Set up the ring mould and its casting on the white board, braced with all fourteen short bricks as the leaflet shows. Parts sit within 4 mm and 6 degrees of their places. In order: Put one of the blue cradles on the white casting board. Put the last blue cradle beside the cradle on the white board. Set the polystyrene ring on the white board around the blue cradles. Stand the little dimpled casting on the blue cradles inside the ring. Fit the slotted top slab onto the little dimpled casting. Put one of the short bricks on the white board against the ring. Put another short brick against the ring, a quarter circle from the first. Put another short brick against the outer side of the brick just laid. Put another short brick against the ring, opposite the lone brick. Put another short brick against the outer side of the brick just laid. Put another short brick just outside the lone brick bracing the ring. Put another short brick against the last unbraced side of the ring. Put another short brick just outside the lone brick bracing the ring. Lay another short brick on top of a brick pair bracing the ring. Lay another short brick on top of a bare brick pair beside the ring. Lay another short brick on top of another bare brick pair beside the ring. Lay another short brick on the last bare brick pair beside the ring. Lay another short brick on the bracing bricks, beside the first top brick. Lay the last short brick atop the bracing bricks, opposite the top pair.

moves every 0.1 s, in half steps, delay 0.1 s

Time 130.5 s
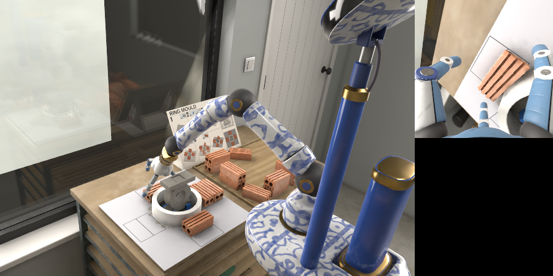C528 R459724578466587536560550437142t500446647i581546641m419547641e536616536

R554428556500514500500
R574448575500520500500
R589474586500522500500
R592488592500522500500
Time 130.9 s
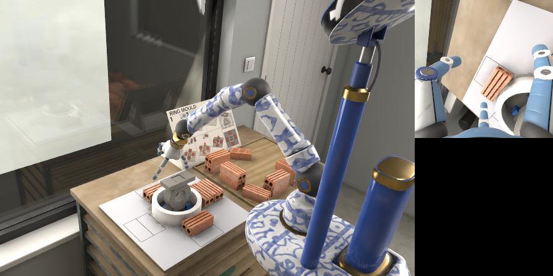C528 R472711591470587540552550431142t500446647i581546641m419547641e547607539

R592498592500522500500
R592500592500522500500
R594502591500522498500
R594502591500522498500
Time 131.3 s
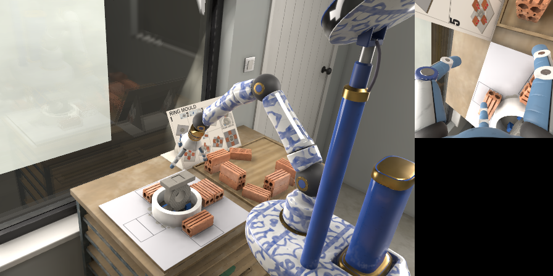C528 R491711610476587544541550424142t500446647i581546641m419547641e557605545

R591502590500524500500
R590500590502524500500
R592500592502522500500
R594502591500522500500
